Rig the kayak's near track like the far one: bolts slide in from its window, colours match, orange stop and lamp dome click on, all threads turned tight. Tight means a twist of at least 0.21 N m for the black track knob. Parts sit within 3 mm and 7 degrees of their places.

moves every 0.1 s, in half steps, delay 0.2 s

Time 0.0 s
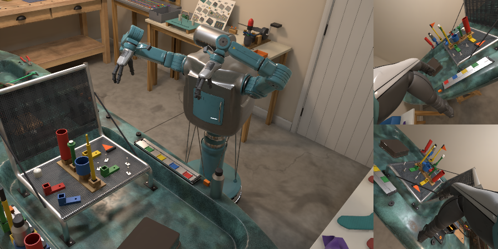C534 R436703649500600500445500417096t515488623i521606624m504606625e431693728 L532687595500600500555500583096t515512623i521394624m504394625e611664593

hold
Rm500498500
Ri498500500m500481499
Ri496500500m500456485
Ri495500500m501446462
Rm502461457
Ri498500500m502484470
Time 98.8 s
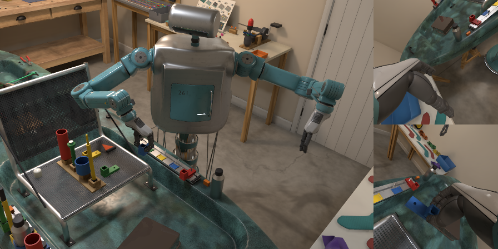C534 R471725536500600500587500451022t514525624i524562625m506563625e401700592 L638702532519595524560469574096t515512623i521394624m504394625e651679600

B500547463
B500555458
B500558455
B501556455
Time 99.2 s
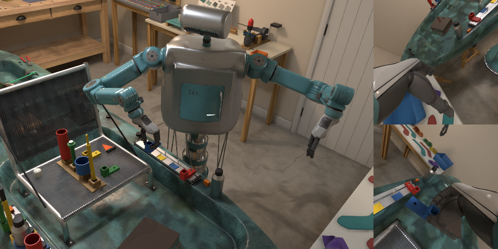C534 R478725541500600500583500444022t514525624i524562625m506563625e410700602 L644702523521595522566469569096t515512623i521394624m504394625e661679591

B501551459
B500542467
B500530476
B500515487
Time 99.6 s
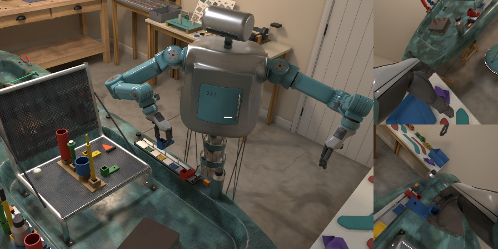C534 R492725548500600500574500433022t514525624i524562626m506563625e436700619 L654703505524595519575469558096t515512623i521394624m504394625e681680569

hold
hold
hold
hold
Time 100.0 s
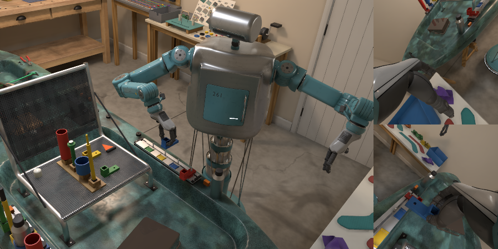C534 R493725549500600500572500431022t514525624i524562625m506563625e439700621 L654703502525595518576469557096t515512623i521394624m504394625e683680565

hold
hold
hold
R500514500
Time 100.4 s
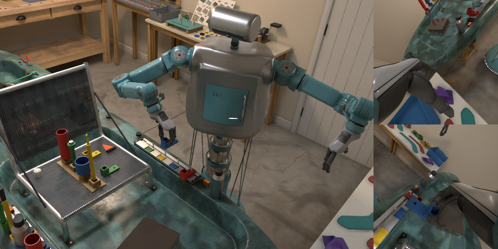C534 R493725549500600500572500431022t514525624i524562626m506563625e439700621 L654703503525595518576469557096t515512623i521394624m504394625e683680565

R503532501502502499500
R504554499
R504570499502502499500
R506580501502502499500
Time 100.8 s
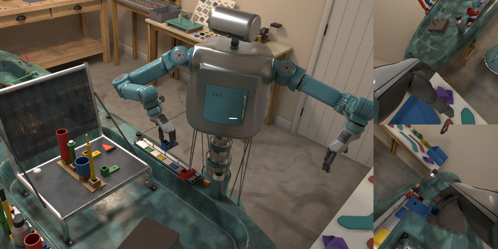C534 R494731549501600501572500430022t514525624i524562625m506563625e440702623 L654703503525595518576469557096t515512623i521394624m504394625e683679565

R506578501502502499500
R504562499502502499500
R502542499501502497500
R502520499
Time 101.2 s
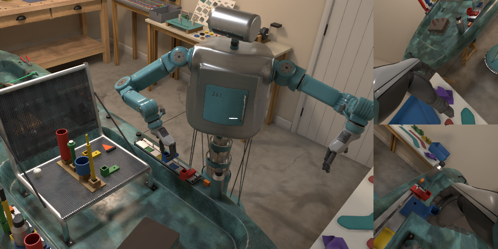C534 R495746549501600503571501429022t514525624i524562625m506563625e442706625 L654703503525595518576469557096t515512623i521394624m504394625e683680565

hold
R500500500
Ri499491497m500495498
hold
hold
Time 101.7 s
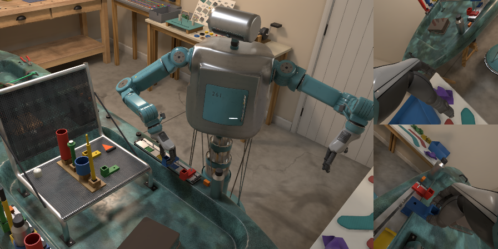C534 R495750549503600503570500429022t514525624i524562625m506563625e443708626 L654703503525595518576469557096t515512623i521394624m504394625e683679565

hold
hold
R512500511501502502500
R524502520
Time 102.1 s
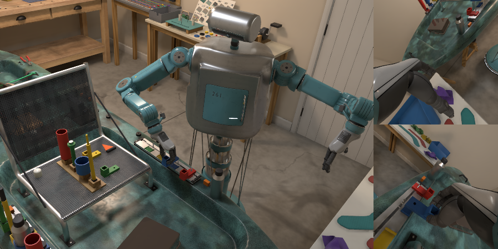C534 R495750549502600503570500429022t514525624i524562625m506563625e443708626 L654703503525595518576469557096t515512623i521394624m504394625e683680565

R524504520
R519504516
R510506510
R505506504
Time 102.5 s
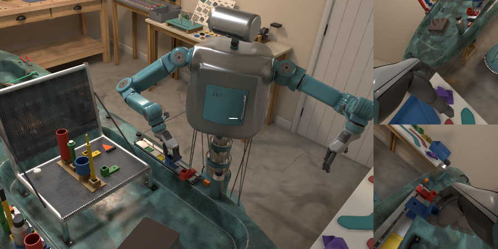C534 R499750553502600503570501428022t514525624i524562625m506563625e443709628 L654703503525595518576469557096t515512623i521394624m504394625e683680565

R501508502t503516496
R501510502
R500510500
R500510500
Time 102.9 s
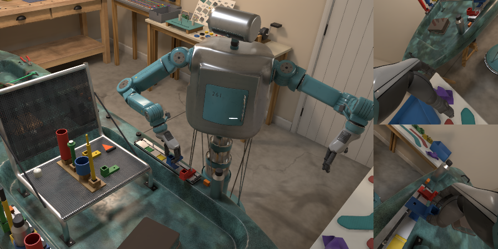C534 R500752553502600503570501428022t514525624i524562625m506563625e444710628 L654703503525595518576469557096t515512623i521394624m504394625e683680565

hold
hold
hold
R500508500
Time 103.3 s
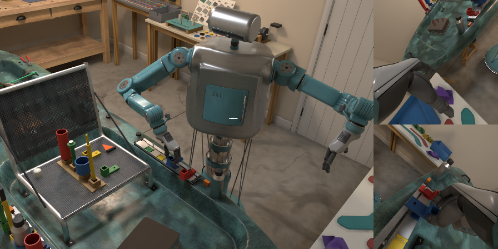C534 R500753553502600503570501428022t515526624i524562625m506563625e444710629 L654703503525595518576469557096t515512623i521394624m504394625e683680565

R498516501
R498520501
R500520500
R500518500
R500516500
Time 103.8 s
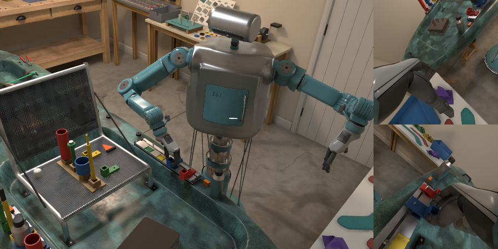C534 R500756554502600503570501428022t515526624i524562625m506563625e444711629 L654703503525595518576469557096t515512623i521394624m504394625e683680565

hold
hold
hold
R500502500t502508499i499495499m500498500
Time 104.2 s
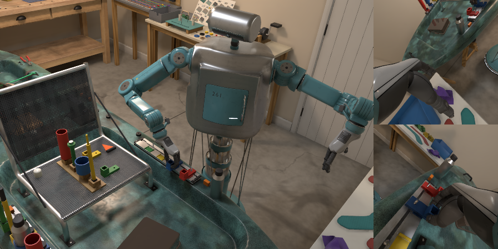C534 R500759553502600503570501428022t515526624i524562625m506563625e445712630 L654703503525595518576469557096t515512623i521394624m504394625e683679565

Rt500499500i500499500m500499500
Ri500501500m500501500
Rt500499500i500502500m500502500
Rt500499500i500502500m500503500
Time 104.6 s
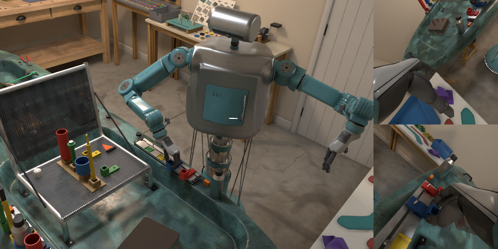C534 R500759553502600503570501428024t515524625i525563626m507564625e445712630 L654703503525595518576469557096t515512623i521394624m504394625e683679565

Rt500498500i500503500m500503500
Rt500493500i500510500m500509500
Ri500511500m500510500
Rt501496500i499508500m500507500
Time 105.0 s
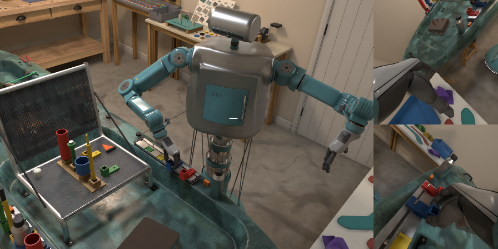C534 R500760553502600503570501428030t514522625i525566626m507567625e445712630 L654703503525595518576469557096t515512623i521394624m504394625e683680565

hold
hold
hold
R500492500
R500476500
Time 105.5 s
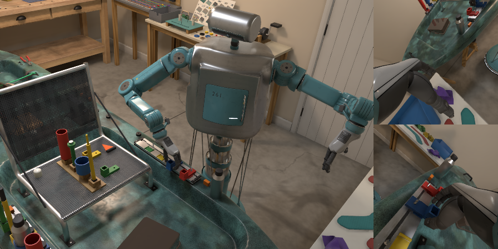C534 R500760553502600503570501428044t515517625i524576626m507576625e445712630 L654703503525595518576469557096t515512623i521394624m504394625e683680565

R496458498
R493442497
R475434493499498498500
R449434489
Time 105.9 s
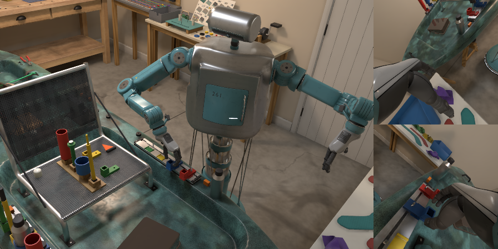C534 R499751553502600503570501428044t515517625i524576626m507576625e443709628 L654703503525595518576469557096t515512623i521394624m504394625e683680565

R424444484497498499500
R410456482
R403470479
R400480479497498499500
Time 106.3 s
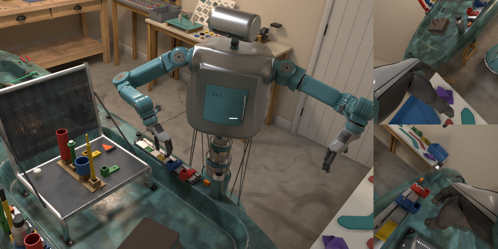C534 R487740551502600501571499429044t515517625i524576626m507576625e439702629 L654703503525595518576470557096t515512623i521394624m504394625e683679565

R398488478
R396494479
R398500478498500501500
R398504478
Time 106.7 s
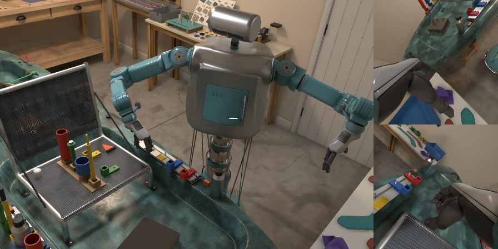C534 R463736545503600500571498430044t515517625i524576626m507576625e436695630 L654703503525595518576470557096t515512623i521394624m504394625e683680565

R398510478498498501500
R399520477497498499500
R408532478
R422544481498498501500
